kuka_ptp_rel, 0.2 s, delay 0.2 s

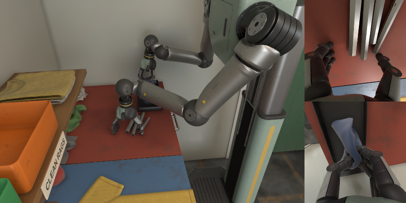R joints -7 23 -7 126 51 -115 -34, 411 -326 905, 16 0 -99, 99 0 16, 0, tips 0 -4 143, 23 0 144, 0 13 148, -23 3 144. L joints 27 -6 -48 74 69 -107 -40, 513 2 821, 1 0 -100, -95 30 -1, 107, tips 0 63 145, 23 -61 147, 0 -61 147, -23 -62 147. Torso joints 811. Base. Camera 444 830 1511, -5 -84 -54, -100 7 -3

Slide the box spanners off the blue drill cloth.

R: GRIP(0.1)
L: PTP_REL {A1 -0.06, A2 -0.03, A3 -0.72, A4 0.24, A5 0.14, A6 -0.19, A7 0.59}
L: GRIP(107.5)
